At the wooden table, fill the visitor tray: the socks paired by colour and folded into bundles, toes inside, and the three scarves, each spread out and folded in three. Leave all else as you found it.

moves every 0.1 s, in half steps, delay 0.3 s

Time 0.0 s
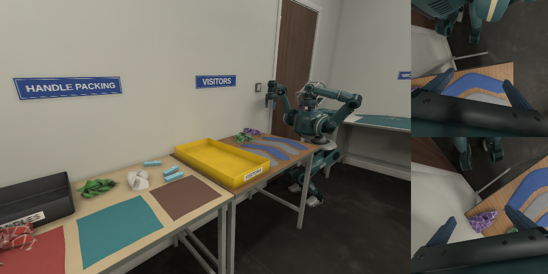C517 R648568680500600500525500403110e694531737 L699574617500600499525499403110e760542579

hold
R500498500 L500498500
R500490500e500490500 L500490500e500490500
R500480500e500480500 L500480500e500480500
R500472500e500470500 L500472500e500470500
R500464500e500464500 L500464500e500464500
R500456500e500460500 L500456500e500460500
R500450500e499460497 L500450500e501456503
R500452500e499460497 L500452500e501456503
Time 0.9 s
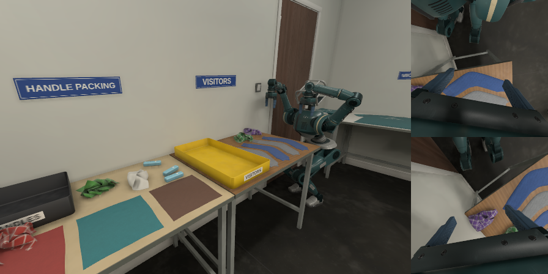C517 R648562680500600500524500403110e694525736 L699568617500600499525499403110e760536579

R500458500e500460500 L500458500e500460500
R500460500e500460500 L500460500e500460500
R500460500e500460500 L500460500e500460500
R500462500e500460500 L500462500e500460500
R500460500e500460500 L500460500e500460500
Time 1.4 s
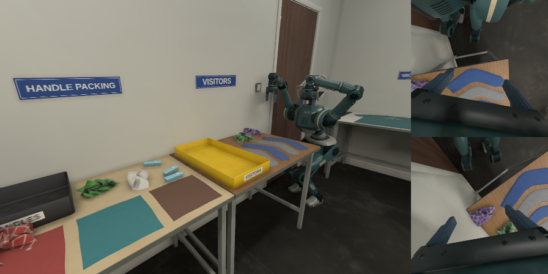C517 R648550680500600500524500403110e694514736 L699556617500600499525499403110e760525579

R500462500e500460500 L500462500e500460500
R500460500e500460500 L500460500e500460500
R500460500e500460500 L500460500e500460500
R500462500e500460500 L500462500e500460500
R500460500e500460500 L500460500e500460500
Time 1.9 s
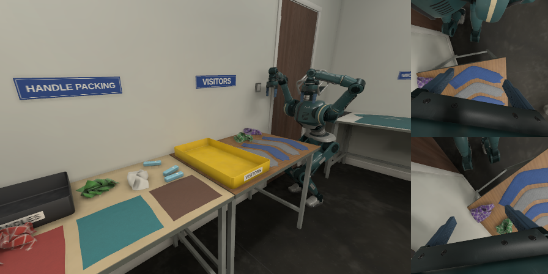C517 R648539680500600500525500403110e694503736 L699545617500600499525499403110e760514580

R500460500e500460500 L500460500e498460499
R500460500e500460500 L500460500e498460499
R500460500e500460500 L500460500e500460500
R500460500e500460500 L500460500e500460500
R500462500e500460500 L500462500e500460500
